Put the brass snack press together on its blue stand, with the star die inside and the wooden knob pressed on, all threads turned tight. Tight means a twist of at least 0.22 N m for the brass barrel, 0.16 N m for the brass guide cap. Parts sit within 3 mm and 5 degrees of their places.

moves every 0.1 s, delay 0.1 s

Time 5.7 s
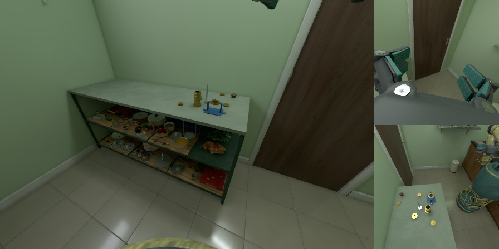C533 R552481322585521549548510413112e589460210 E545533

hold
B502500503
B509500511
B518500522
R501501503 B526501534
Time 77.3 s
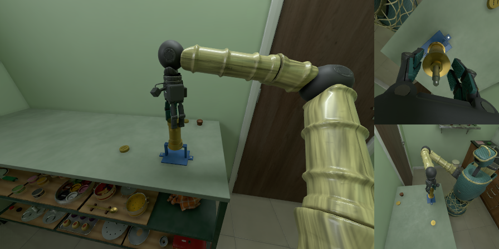C528 R487556364499600500449499586066e605520350 E481528

R500500500500445499500
R500501500500446500500
R500500499500445500500
R499500499500445500500e495519512
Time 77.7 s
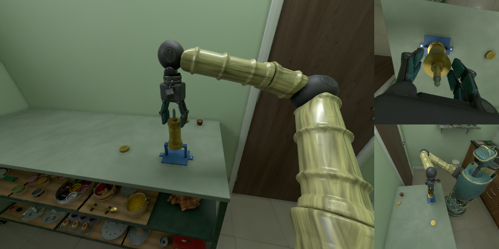C528 R488556364499600500403499522066e604528355 E481528

R499500500500447500500
R500500500500455500500e499500500
R500499500501465499481e502488493
R499498499501480500500
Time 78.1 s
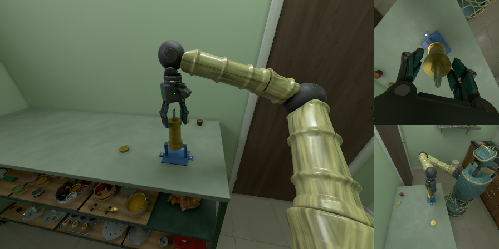C528 R488556364499600499414499449066e603533358 E481528

R499500500500496500500
R500501501500513500500
R500501501500527500500
R500501501500540500500
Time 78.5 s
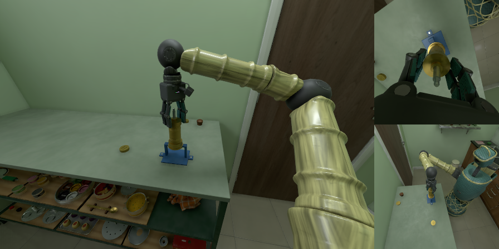C528 R488555364500600500420500440056e603530357 E481528

R500501501500549500500
R501501501500552500500
R501501501500553500500
R501501501500554500500
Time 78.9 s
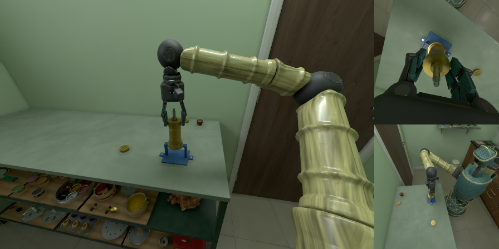C528 R487555364500600500400500501056e604523353 E481528

R501501501500554500500
R501501501500554500500
R501501501500554500500e502484488
R501501501500553500500
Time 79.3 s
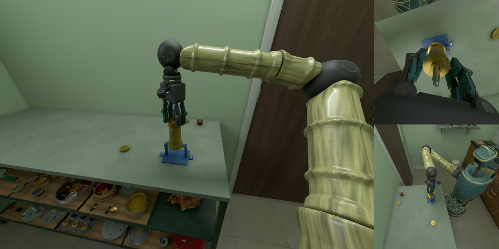C528 R487555364500600500430500571056e605515347 E481528

R502501501500554500500
R502501501500554500500
R502501501500553499500
R502501501500554499500
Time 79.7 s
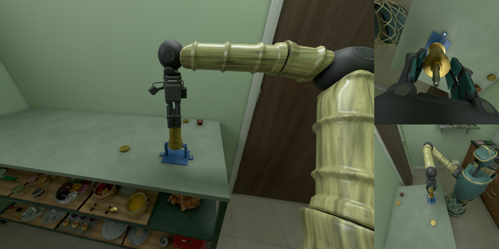C528 R487556364499600500500500600056e605508341 E481528

R502501501500554499500
R502501501500553500500e497481484
R502501501499553500500
R502501501499554500500
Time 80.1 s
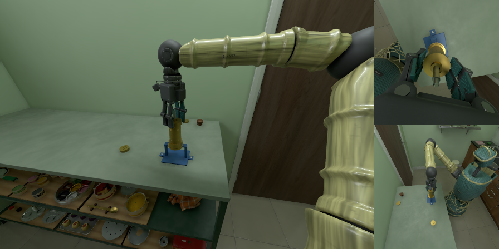C528 R487556364499600500570500571056e604499334 E481528

R502501501500554500500
R502501501500554500500
R503500501500552500500e492480479
R502500501500547500500e498494493
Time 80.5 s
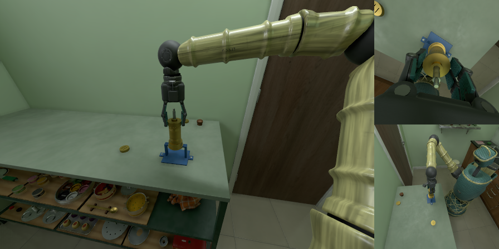C528 R487556364499600500600501501056e601489325 E481528

R502500501500540500500e504507507
R502500501500533500500e503505505
R502501501500528500500e502503503
R502500501500522500500e503505505
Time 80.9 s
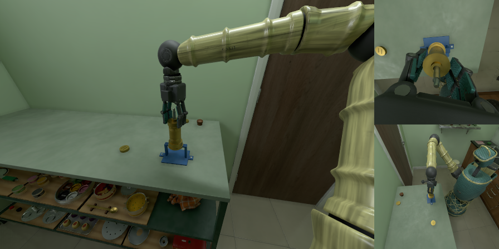C528 R487556364500600500584500446057e601488324 E481528

R502501501500517500500
R502500501500512500500
hold
hold
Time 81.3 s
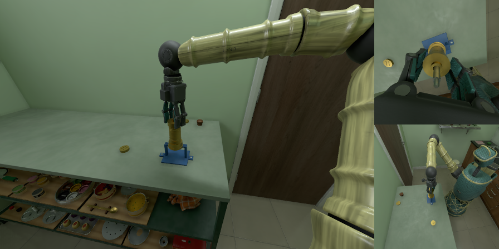C528 R487556364499600500571501429056e601489325 E481528

R500500500500500500500
hold
hold
hold
R500500500
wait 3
R500500500500500500519
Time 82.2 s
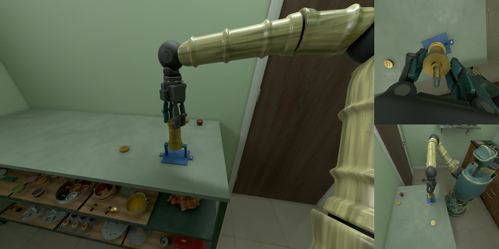C528 R487556364499600500570501429056e601489325 E481528

hold
hold
hold
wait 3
R500496500500501500500
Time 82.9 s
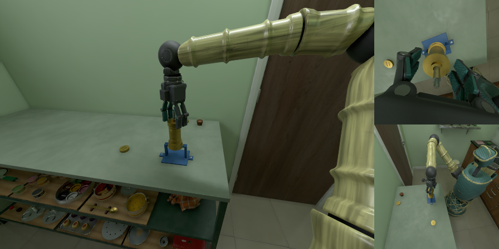C528 R487556364499600500570501429075e601489325 E481528

R501491501500502499500
R503483502500502499500
R503476504e502499498
R508476512501497499500e506511509
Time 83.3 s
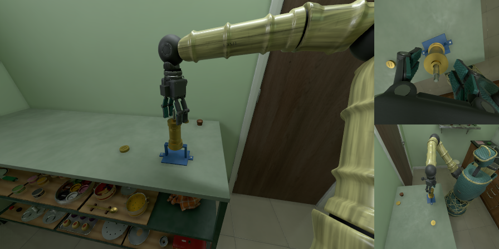C528 R488551365500600500569500427075e601488324 E481528

R515483525503493497500e507515513
R521493537504490496500e507514511
R525500543506486495500e507512510
R526507546507484494500e509514510
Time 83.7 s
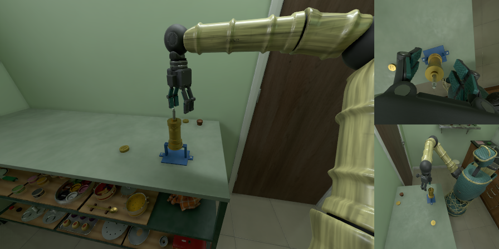C528 R495545377503600504577500436075e604493328 E481528

R527513548508483494489
R526517548509483495500
R525519546509483496500
R523521545509483496500
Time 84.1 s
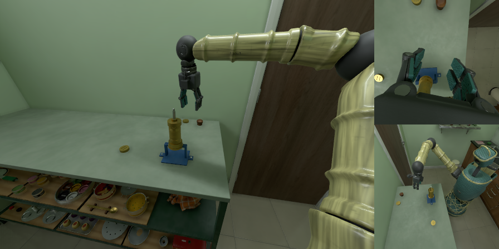C528 R506550397508598517590501457064e608500332 E481528

R522523545509483496500
R521525545510483497500
R520527544510483498500
R518530543510483499500
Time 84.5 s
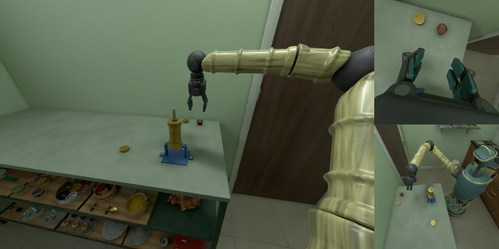C528 R515560416506595531598500480064e614508336 E481528

R516533543510483499500
R513535540510484499500
R510536537510484500500
R506534530508487501500
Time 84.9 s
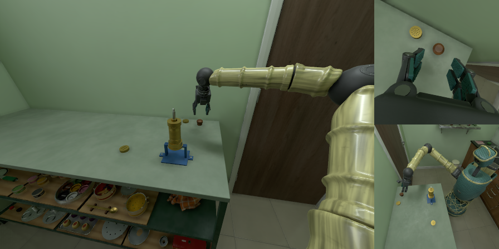C528 R522574434498590544600500504064e620519339 E481528

R503529522505492501500
R500519513
R498510506
hold
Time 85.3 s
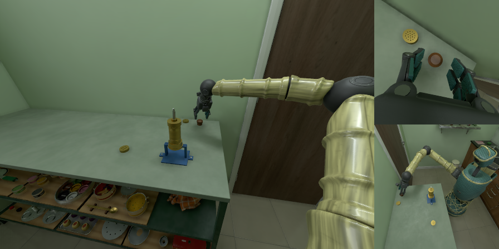C528 R523585443493587548599501514064e623526342 E481528

R500501500500499500500
Re502504501
hold
hold
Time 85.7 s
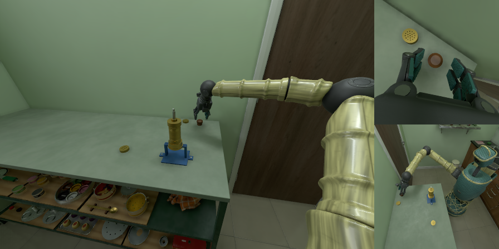C528 R523585443492587548599501514064e623527343 E481528

hold
R499499499
hold
R499502501
R498505504
R497511508
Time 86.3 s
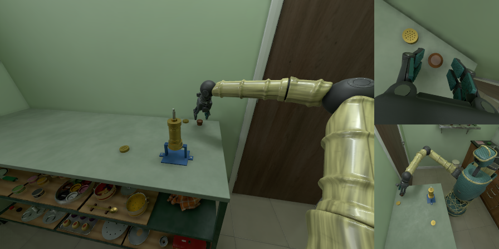C528 R523586443492587548599501515064e623527343 E481528

R497518512
R498521513
R498520512
R499514508
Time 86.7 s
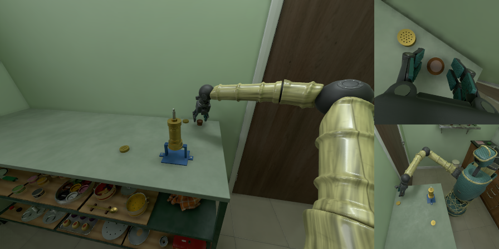C528 R522593448492587548599501514064e620529346 E481528

R499509504
R499504502501500500500
hold
hold
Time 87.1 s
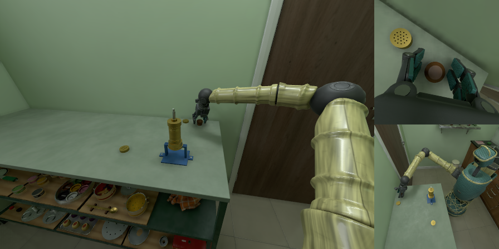C528 R521597451492587549599501514064e619531348 E481528

R499499499500500500469
hold
hold
hold
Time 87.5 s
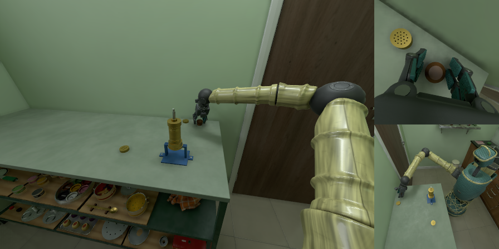C528 R521597451492587549599501514046e619531348 E481528

hold
hold
R500494500
R499486499
R496474494
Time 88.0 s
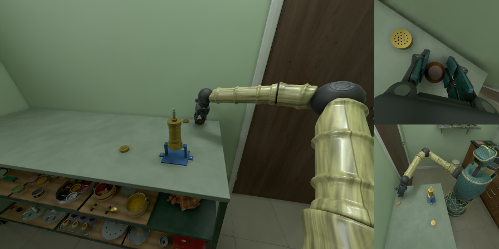C528 R521596451492587549599501514041e619530348 E481528

R492465488500499500500
R487460479500497500500
R484459472500495500500
R482460467500494500500
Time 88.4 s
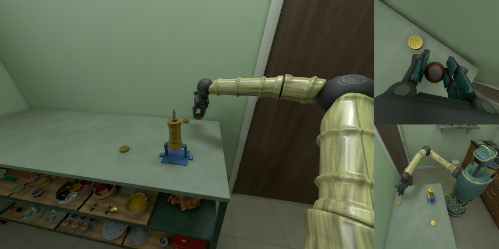C528 R518581444491587549598501517041e619525345 E481528

R480461465499494500500
R479463464499494499500e500487491
R478465463500494500500
R479467463500494500500
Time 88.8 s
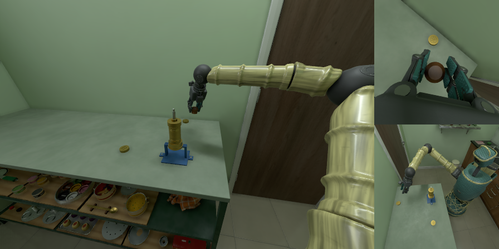C528 R509565429487587548597500526041e620519340 E481528

R479467461499494500500
R478468460499494500500
R478469460500494500500
R478470459500494500500
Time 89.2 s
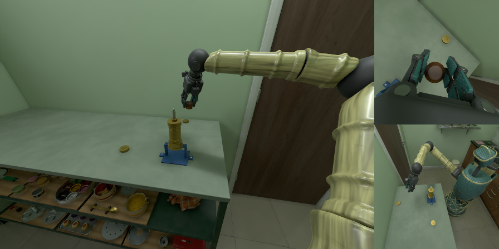C528 R501551412483587546594500535041e619513335 E481528

R478471458499494500500
R479472457499494500500
R479474456500494500500
R480476456500494500500
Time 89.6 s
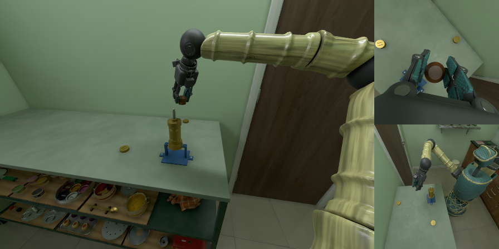C528 R492539394479587545590500543041e617506331 E481528

R482480457499495500500
R487486463499497500500
R492493470499498500500
R496497482
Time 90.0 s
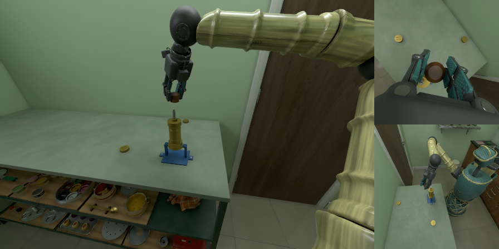C528 R486532377476587544588500548041e615499326 E481528

R499499492
hold
hold
hold
hold
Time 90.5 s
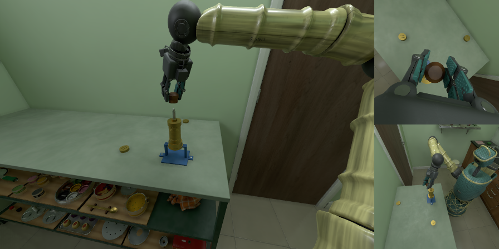C528 R485531373476587543587500549041e616498325 E481528

hold
R500500494
R501501488
R501504484e505503499
R501508484e505503499
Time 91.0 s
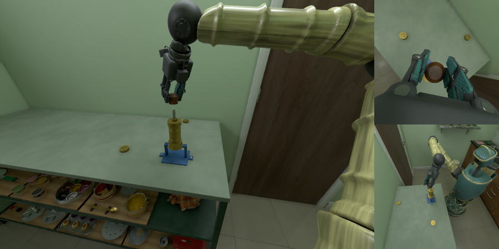C528 R485531370476587543587500549041e616498324 E481528

R500509490
R500506495
R499505499
R500506500
